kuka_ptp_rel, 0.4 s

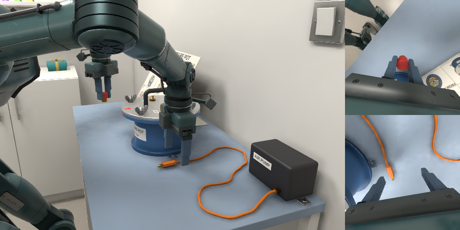R joints 106 39 -125 95 -77 63 45, 482 -204 66, -1 5 -100, 8 -100 -5, 89. L joints 103 51 -104 127 -86 82 19, 351 175 136, 0 0 -100, 83 55 0, 26. Torso joints 367. Base. Camera 231 -846 402, 33 89 -32, 94 -35 0

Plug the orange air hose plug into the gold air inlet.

R: PTP_REL {A1 -0.11, A2 -0.05, A3 -0.04, A4 -0.04, A5 -0.07, A6 -0.10, A7 0.03}
L: PTP_REL {A1 5.48, A2 -7.89, A3 2.32, A4 -10.10, A5 7.94, A6 2.91, A7 27.04}
L: GRIP(18.3)
SET_torso({t1 1.0})
